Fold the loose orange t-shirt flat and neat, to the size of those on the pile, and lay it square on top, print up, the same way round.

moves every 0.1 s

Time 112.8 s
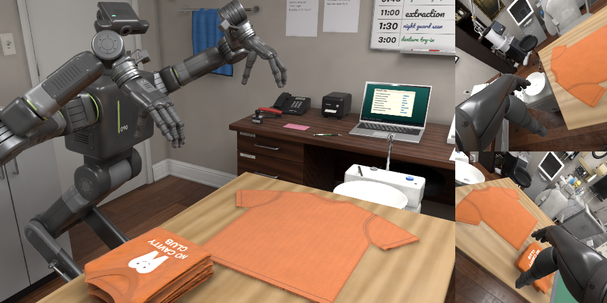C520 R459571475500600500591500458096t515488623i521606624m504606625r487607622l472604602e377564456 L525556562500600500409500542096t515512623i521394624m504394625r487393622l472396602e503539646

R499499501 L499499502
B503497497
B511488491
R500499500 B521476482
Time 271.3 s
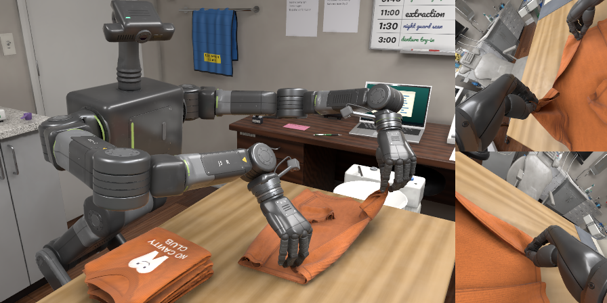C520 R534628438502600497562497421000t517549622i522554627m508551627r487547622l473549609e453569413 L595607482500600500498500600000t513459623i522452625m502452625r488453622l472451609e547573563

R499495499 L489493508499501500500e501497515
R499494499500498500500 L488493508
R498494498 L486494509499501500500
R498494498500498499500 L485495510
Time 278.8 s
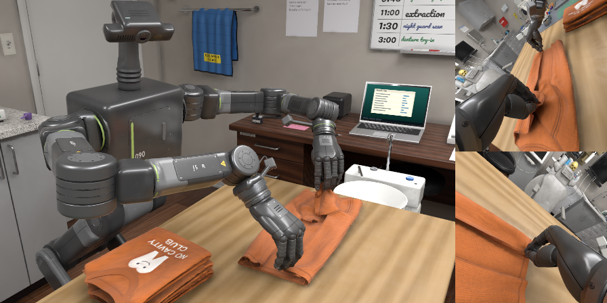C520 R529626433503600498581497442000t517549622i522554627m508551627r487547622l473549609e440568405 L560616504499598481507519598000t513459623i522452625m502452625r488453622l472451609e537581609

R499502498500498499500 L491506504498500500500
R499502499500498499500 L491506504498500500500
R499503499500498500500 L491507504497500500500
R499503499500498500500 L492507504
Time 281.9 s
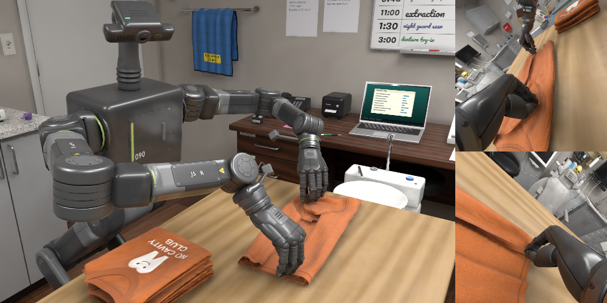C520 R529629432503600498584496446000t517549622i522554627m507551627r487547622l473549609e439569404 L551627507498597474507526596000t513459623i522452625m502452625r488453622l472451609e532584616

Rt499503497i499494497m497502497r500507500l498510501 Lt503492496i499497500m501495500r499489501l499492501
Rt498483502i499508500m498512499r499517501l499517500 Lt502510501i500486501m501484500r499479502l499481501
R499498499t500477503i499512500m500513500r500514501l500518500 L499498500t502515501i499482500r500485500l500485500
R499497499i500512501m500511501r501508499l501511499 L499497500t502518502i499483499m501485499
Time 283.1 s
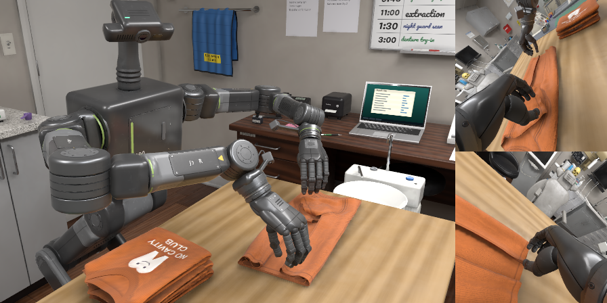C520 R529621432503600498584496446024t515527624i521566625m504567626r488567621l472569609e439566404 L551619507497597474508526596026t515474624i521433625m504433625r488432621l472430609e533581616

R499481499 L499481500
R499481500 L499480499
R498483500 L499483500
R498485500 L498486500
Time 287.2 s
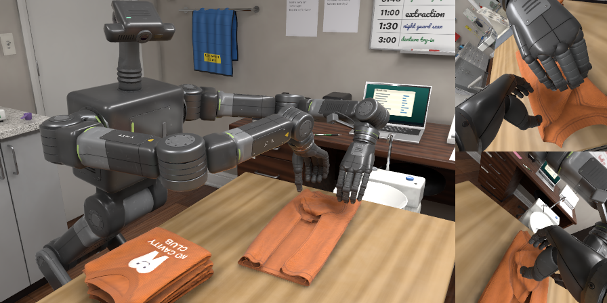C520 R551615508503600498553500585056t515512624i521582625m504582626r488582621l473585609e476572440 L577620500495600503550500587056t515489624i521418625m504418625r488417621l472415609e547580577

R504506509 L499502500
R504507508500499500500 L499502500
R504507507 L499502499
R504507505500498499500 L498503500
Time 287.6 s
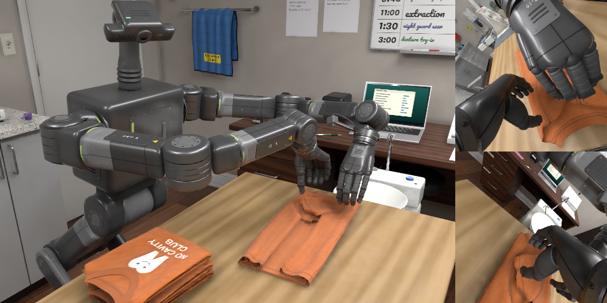C520 R553619511503600498552500585056t515512624i521582625m504582626r488582621l473585609e478575445 L577621500495600502550500587056t515489624i521418625m504418625r488417621l472415609e547581577

R503507504 L498502500
R502507503500499500500 L498502500
R502506502500499500500 L499501500
R502505501 L499501500
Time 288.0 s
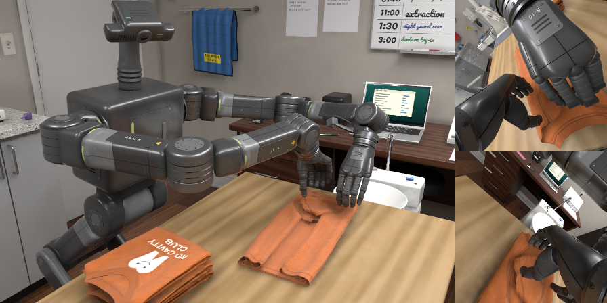C520 R554622512503600499550500586056t515512624i521582625m504582626r488582621l473585609e479577447 L577622500495600502550500587056t515489624i521418625m504418625r488417621l472415609e547582577

L499500500
R499500500
hold
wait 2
R499501500 L498501500
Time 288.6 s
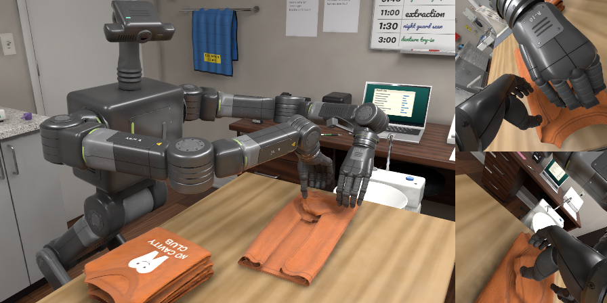C520 R555622513503600499550500587056t515512624i521582625m504582626r488582621l473585609e479577448 L577623500495600502550500587056t515489624i521418625m504418625r488417621l472415609e547582577

R499503499e501499502 L498503500
R499505499 L498505500
R499505499 L499506499
R499506500500500500500 L499507499
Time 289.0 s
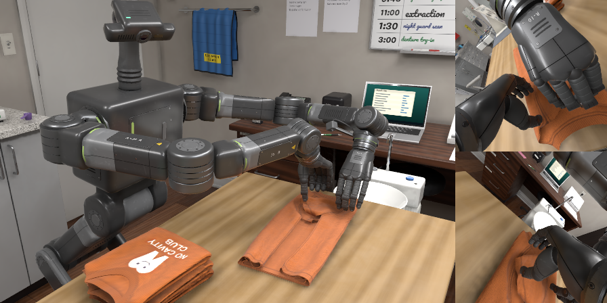C520 R555625512503600499550500587056t515512624i521582625m504582626r488582621l473585609e479578448 L577625500495600502550500587056t515489624i521418625m504418625r488417621l472415609e547583577

R499507500 L499507499
R498506499 L498506500
R498504499 L498504500
L498502500
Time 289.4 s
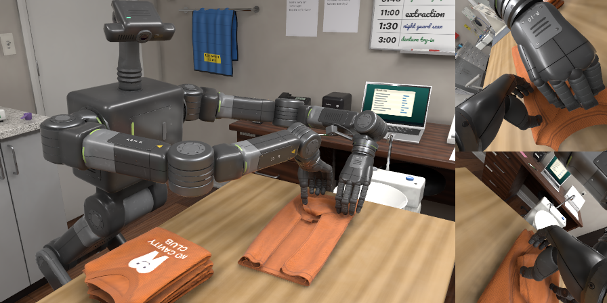C520 R555627512503600499550500587056t515512624i521582625m504582626r488582621l473585609e479579448 L577628500495600502550500587056t515489624i521418625m504418625r488417621l472415609e546584577

R499500500 L499500500
hold
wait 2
L498499500
R498501500 L498500500
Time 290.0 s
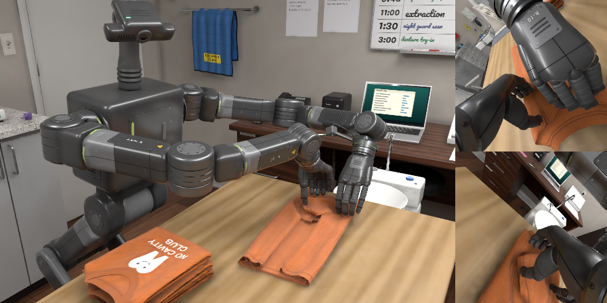C520 R555628512503600498550500587056t515512624i521582625m504582626r488582621l473585609e479579448 L577628500495600502550500587056t515489624i521418625m504418625r488417621l472415609e546584577

R498502499 L498502500
R499503499 L499503500
R499503499 L499503500
R499503500 L499502500
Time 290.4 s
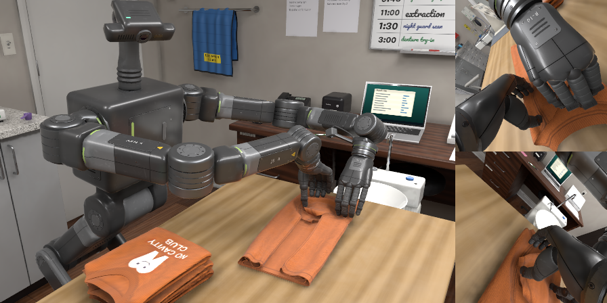C520 R555629512503600499550500587056t515512624i521582625m504582626r488582621l473585609e479580448 L577630500495600502550500587056t515489624i521418625m504418625r488417621l472415609e546585577

R498502500 L498502500
R499502500 L498503500
R499503500
R499503500
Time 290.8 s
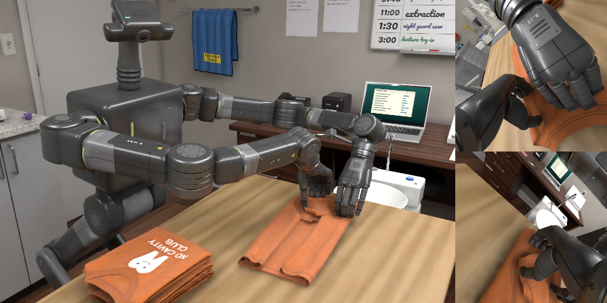C520 R555630512503600498550500587056t515511624i521582625m504582626r488582621l473585609e479581449 L577630500496600502550501587056t515489624i521418625m504418625r488417621l472415609e546585577

hold
L499503500t501499500
hold
R499502499500500500500
Lm500499501
Rt501501500 Lt501499501
Ri501501500
Rt501504500i500497500m500497499r500497500l500498500 Lt501496500i500503500m500502500r500503500l500502500
R498502498t500505500i500495500m500495500r500495500l500495500 L498502499t500495500i500505500m500505500r500505500l500504500
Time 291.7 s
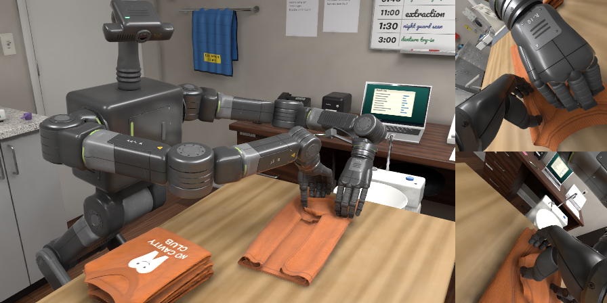C520 R555630512503600498550501587055t515511624i521582625m504582625r488582621l473585609e479581449 L577630500495600502550501587056t515489625i521418625m504418625r488418621l472416609e546585577

R497502497 L497502498
R497502497t500505500i500495500m500495500r500495500l500496500 L497502497t500495500i500505500m500505500r500505500l500504500
R497502497t500505500i500495500m500495500r500495500l500496500 L497502497i500505500m500505500r500505500l500504500
R497502496i500495500m500495500r500495500l500496500 L497502497t500496500i500505500r500505500l500504500
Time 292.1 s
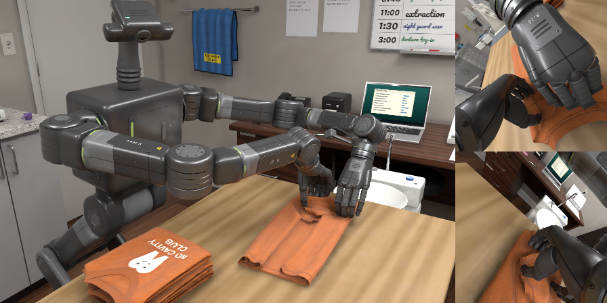C520 R555630511503600498550501587046t515515624i521576625m504576625r488576621l473579609e479581448 L576630499495600502550500587046t515485625i521424625m504424625r488424621l472421609e546586577

R497502496t500504500i500495500m500495500r500495500l500496500 L496502496t500496500i500505500m500504500r500505500l500504500
R497502496t500504500i500495500m500495500r500495500l500496500 L496502496t500495500i500505500m500504501r500505500l500504500
R497502496t500504500i500495500m500495500r500495500l500496500 L497503496t500495500i500505500m500504501r500505500l500504500
R497503496i500495500m500495500r500495500l500496500 L497502497t500494500i500505500m500504501r500505500l500504500
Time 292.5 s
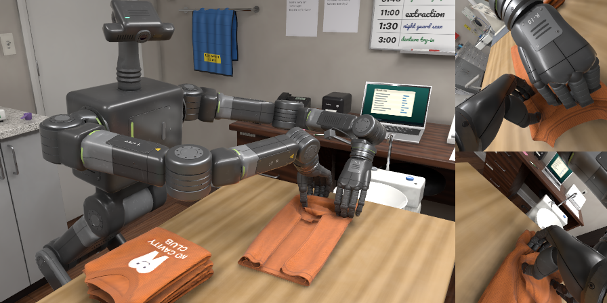C520 R554630510503600498550500587035t515520624i521571625m504570625r488569621l473574609e478581447 L576630497496600502550500587038t515482625i521429625m504429625r488430621l472426609e546586576

R497502496t500503501i500495500m500495500r500495500l500495500 L497502497t500494500i500505500m500505500r500505500l500505500
R497502496t500503501i500495500m500495500r500495500l500495500 L496503497t500494500i500505500m500505500r500505500l500505500
R497502496t500503501i500494500m500495500r500495500l500495500 L496503496t500493499i500505500m500505500r500505500l500505500
R496503496t500504500i500494500m500495500r500495500l500495500 L496502496t500493499i500505500m500505500r500505500l500505500
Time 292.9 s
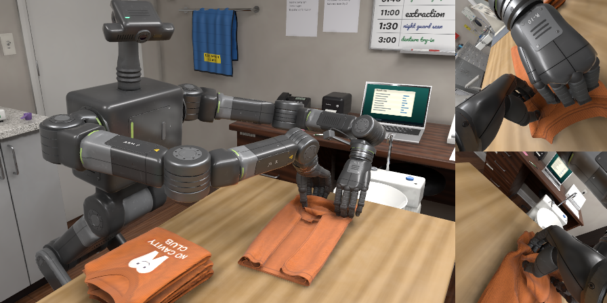C520 R553630509503600498550500587025t515525624i521565626m504564625r488563621l473568609e477581445 L575630496496600502550500587027t515478625i521435625m504435625r488436622l472432609e546586575

R496503496t500504500i500494500m500495500r500495500l500495500 L497502497t500493499i500505500m500504500r500505500l500506500
R497503496t500504500i500493500m500495500r500495500l500495500 L497502497i500505500m500504500r500505500l500506500
R497502496t500504500i500493499m500495499r500495500l500495500 L497503497t500495500i500505500m500504500r500505500l500506500
R497503495t500504500i500492499m500494499r500495500l500495500 L497503496t500495500i500505500m500504500r500505500l500506500
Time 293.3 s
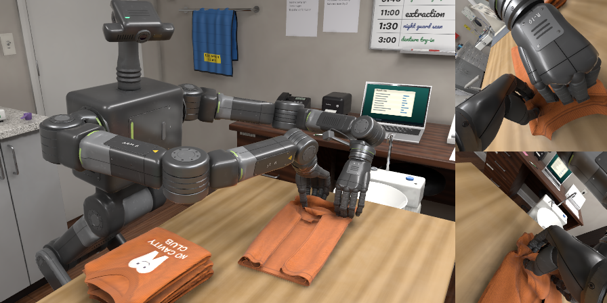C520 R553630508503600498550500587014t515530624i521560626m504558626r488557622l472562609e477581444 L574630495495600502550500587017t515473624i521441625m504441625r488442622l472439610e546586574

R496503495t500504500i500492499m500495500r500495500l500494500 L497502496t500494500i500505500m500504501r500505500l500506500
R496502495t501504500i500493499m500495500r500495500l500494500 L497503496t500493500i500505500m500504501r500505500l501506500
R497503496t501505500m500495500r500495500l500494500 L496503497t500497500i500505500m500504501r500505500l501506500
R497503497t501506500i500498499m500494499r500494500l500494500 L497503498t500498499i500506500m500505500r500505500l500506500
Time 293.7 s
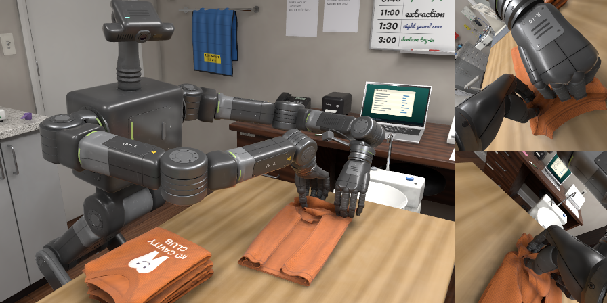C520 R552630507503600498550500587008t514532625i521556626m504554626r488552622l472555609e476581442 L573630493496600502550500587011t515472626i521447626m504446625r488448622l472446610e546586574

Rt501502500m500494499l500494500 L498503499i500506499m500505500r500505500
R498503498m500493499r500496499 L498502499i500506499m500505500
Rt502516495i499489496m500495497 Lt500494499i500503499
Rt504530488i498482493m500492495 Lt501480495i499507497m500503498
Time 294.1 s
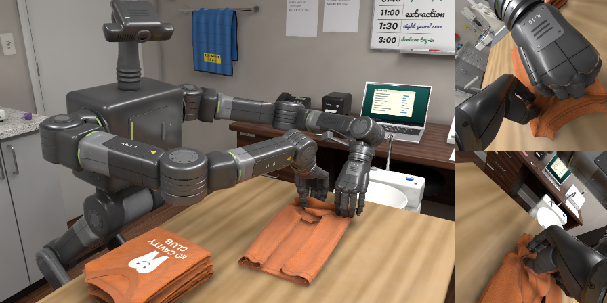C520 R552630507503600498550500587007t514532625i521556626m504551627r487549622l472549610e476581442 L573630493496600502550500587008t515474625i521451625m504451626r488452622l472450610e546586574

Rt505540481i498477490m501489493 Lt503467489i498514494m500506496
Rm501489494 Lt505459481i498520490m500509494
Lt505461482i497520490
Ri499479490 L499502500t505461482i496521490m502511495
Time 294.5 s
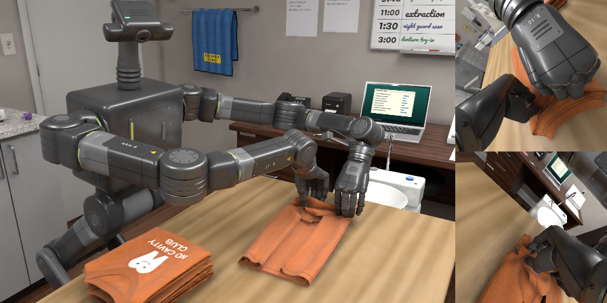C520 R552630506503600498550500587003t514534625i521553626m503552626r487549622l472549610e476581442 L573630493495600502550500587003t514469624i521451625m502451625r488453622l472451610e546586574

Rt506538481m502488494 Lt505461482m503510495
Lt505461482i497522489m502511495
Lt505460481m499512494
hold
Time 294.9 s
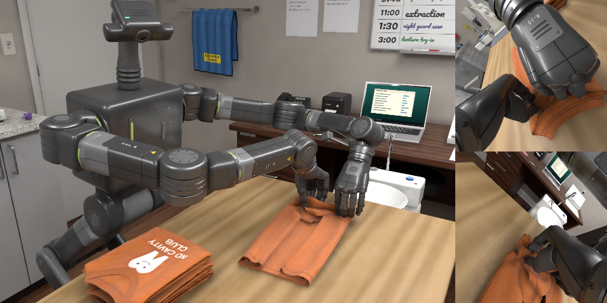C520 R552630506503600498550500587003t514534625i520553626m506552626r487549622l472549610e476581442 L573630493495600502550500587003t515468625i521451625m504450625r488453622l472451610e546586574

Ri499479490
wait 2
Lt505459481
hold
R498500499 L500500500
R498497499 L500496500m503512494
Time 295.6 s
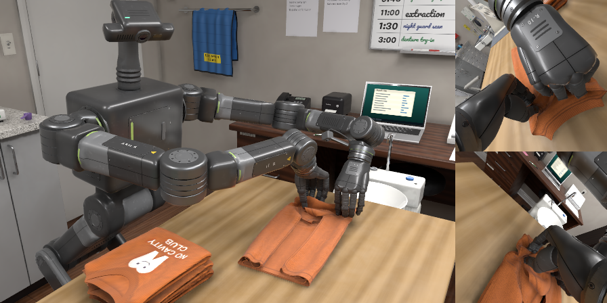C520 R552630506503600498550500587003t515534625i520553626m507552626r487549622l472549610e476581442 L573630493495600502550500587002t515468625i521451625m502451626r488453622l472451610e546586574

R497493498 L500492499
R496488497 L499488499
R496485496 L498485499501500499500
R495484496 L497483498
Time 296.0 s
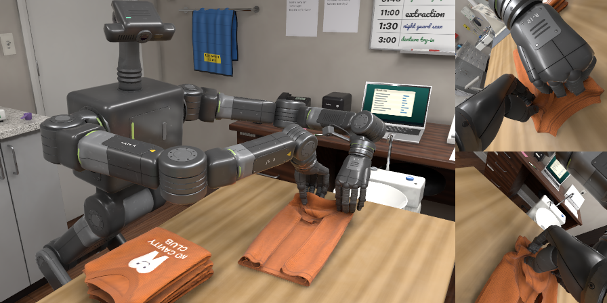C520 R551626505503600498550500587003t515534625i520552626m507552626r487549623l472549610e475580441 L573626493496600503550499587002t515468625i521451625m503450626r488453622l472451610e547584573

R494484494501500500500 L496483495
R494484492501500499500 L494484491501500500500
R494484491501500499500 L493485490
R493485490502500499500 L493485489502500499500
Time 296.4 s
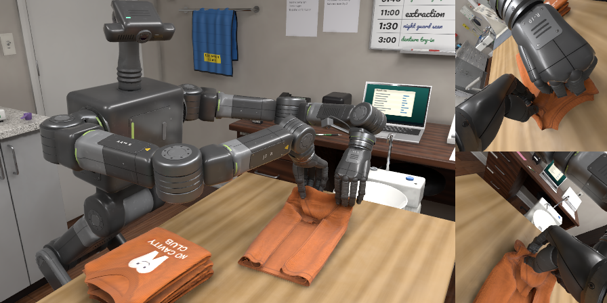C520 R549619502504600500550498587003t515534625i520552626m507552626r487550623l472549610e474577437 L571619490496600504550498587002t515468625i521451625m503450626r488453622l472451610e547582571

R493486490 L493486490502500498500
R492487489502500499500 L492487489502500498500
R492488490502500499500 L493488490502500499500
R492490490502500499500 L493489490502500499500
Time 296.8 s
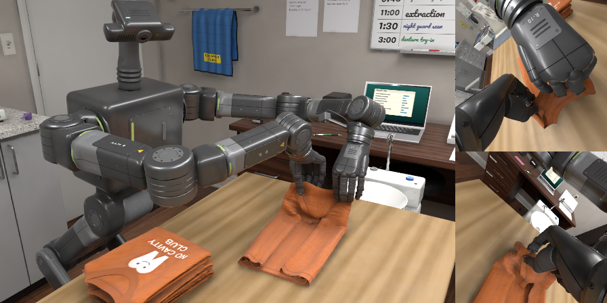C520 R547615498505600502550495587003t515534625i520552626m507552626r487550623l472549610e471576432 L569615486498600507550495587002t515468625i521451625m503450626r488453622l472451610e547579567

R493491491502500499500e494496490 L493491490502500499500
R494492491 L494492491
R495494493 L495495494
L497496497
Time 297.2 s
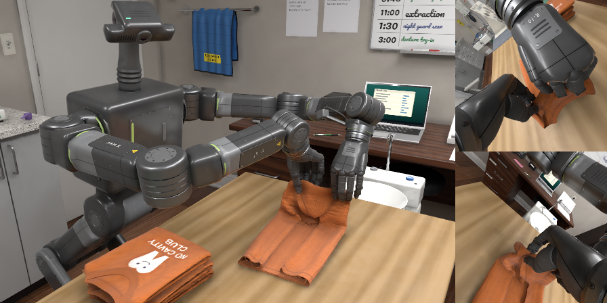C520 R545612495506600504550494587003t515534625i520552626m507552626r487550623l472549610e468575429 L567612482499600509550493587002t515468625i521451625m503450626r488453622l472451610e547577564

hold
hold
hold
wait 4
R497496497501500499500 L497496497501500499500
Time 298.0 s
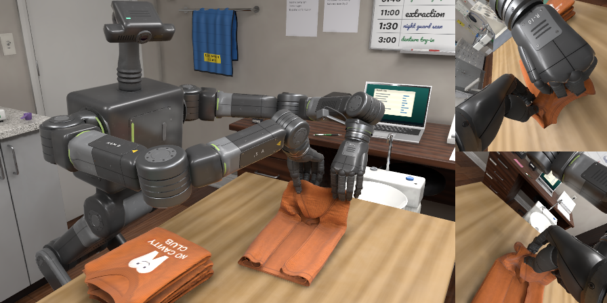C520 R545612495506600504550494587003t515534625i520552626m507552626r487550623l472549610e468575429 L567612482499600509550493587002t515468625i521451625m503450626r488453622l472451610e547577564

R496493495502500499500 L496494495502500499500e500492493
R494491492502500499500 L494491492502500499500
R493491491502500499500 L494491491502500499500
R492491490502500498500 L492491489502500498500
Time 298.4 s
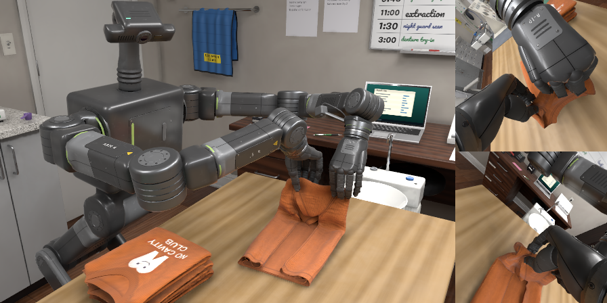C520 R544610492507600506550491586002t515535625i520552626m507552626r487550623l472549610e466575426 L566610480500599511550491586002t515468625i521451625m503450626r488453622l472451610e547574561

R492492489502501498500 L492492489502500498500
R491493488503500499500t505538481 L491493488502501498500
R491494486503500499500 L491494486503501498500
R490496485503500498500 L490495485503500498500
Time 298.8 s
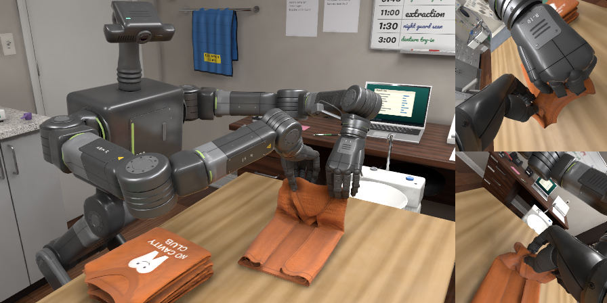C520 R541607488509599510549487586002t515535624i520552626m507552626r487550623l472549610e462576421 L563607475502599514550487586002t515468625i521451625m503450626r488453622l472451610e547572556

R489496484503500498500 L489496484503500498500
R489497483503500498500 L489497483503500498500
R489499483503500499500 L489499483503500498500
R489501483504500498500e484506487 L489501483503500498500
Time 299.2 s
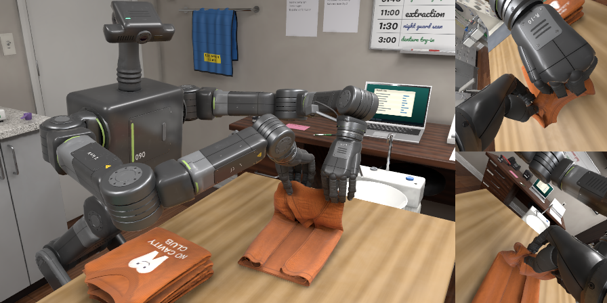C520 R537607480512598515549481585002t515535624i520552626m507552626r487550623l472549610e456579416 L559607468505598519549481585002t515468625i521451625m503450626r488453622l472451610e545570549

R489503484504500498500e483508488 L490503484504500498500
R489506484504500498500 L490505484504500497500
R490508485504500498500 L490507485504500497500
R491509486504500498500 L491509486504500498500
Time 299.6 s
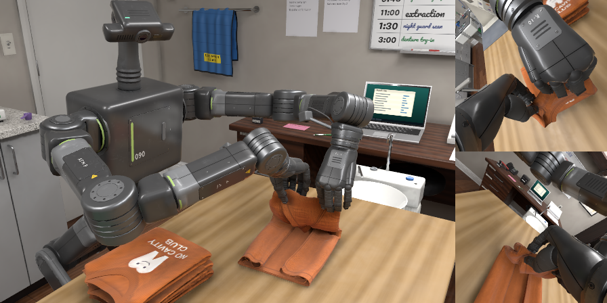C520 R533609474515597520548475584002t515535624i520552626m507552626r487550623l472549610e449583411 L555609461508597524549475584002t515468625i521451625m503451626r488453622l472451610e543569541

R492508488503500498500 L492509488504500498500
R492508489503500498500m498487493 L492508489503500498500
R493509490 L493508491502500498500
R494509492502500499500 L494509492502500498500
